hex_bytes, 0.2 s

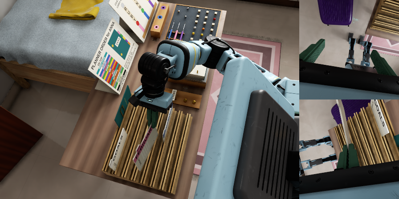R -57 762 287, -9 86 -50, -90 13 40, 2. L -35 648 -67, 0 100 0, 28 0 96, 110. Base. Camera 1036, -8 89 44, 100 9 0

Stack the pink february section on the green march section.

64B7B26E389696C9E8FFF800800800800800800000800800800
